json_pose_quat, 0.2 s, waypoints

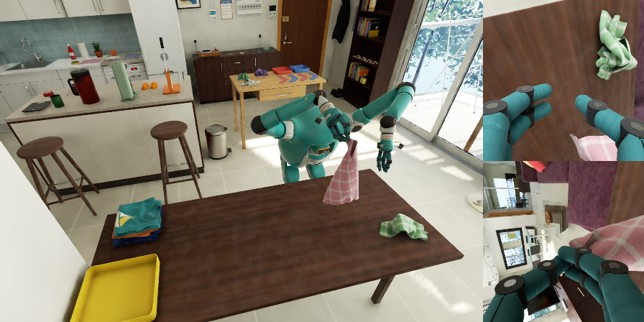R 569 -136 434, 89 15 -43, -42 -8 -90, 0, tips 0 -3 144, 12 2 146, -12 8 146. L 498 168 169, 46 -16 -87, 82 -29 49, 26, tips 0 22 145, 12 -21 147, -12 -21 147. Base. Camera 1355 -705 959, -81 13 -58, 19 98 -5
{"right": {"position": [0.569, -0.136, 0.434], "rotation": [0.408, -0.649, 0.540, -0.347], "gripper": 0.000, "thumb": [0.000, -0.003, 0.144], "index": [0.012, 0.002, 0.146], "middle": [-0.012, 0.008, 0.146]}, "left": {"position": [0.498, 0.168, 0.169], "rotation": [0.205, 0.789, 0.560, 0.148], "gripper": 0.026, "thumb": [0.000, 0.022, 0.145], "index": [0.012, -0.021, 0.147], "middle": [-0.012, -0.021, 0.147]}, "base": [0.000, 0.000, 0.000]}

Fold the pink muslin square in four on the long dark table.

{"right": {"position": [0.569, -0.137, 0.434], "rotation": [0.409, -0.648, 0.540, -0.347], "thumb": [0.000, 0.006, 0.140], "index": [0.012, -0.004, 0.143], "middle": [-0.012, -0.001, 0.143]}, "left": {"position": [0.498, 0.167, 0.170], "rotation": [0.204, 0.789, 0.560, 0.149], "thumb": [0.000, 0.022, 0.146], "index": [0.012, -0.022, 0.146]}, "base": [-0.002, -0.026, 0.001]}
